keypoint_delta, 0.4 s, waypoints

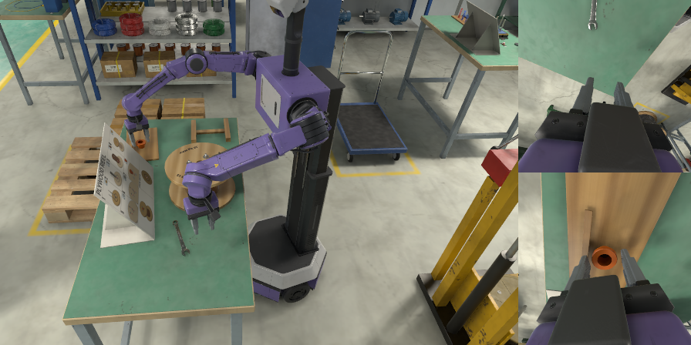R -528 1076 1444, 0 100 0, 82 0 58, 58. L -143 904 774, 0 100 0, 92 0 38, 40. Base. Camera 1981, 2 66 75, 100 -3 0

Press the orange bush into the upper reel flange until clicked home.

R500501500532499523467499477 L500500500501500500500500500 B500500500
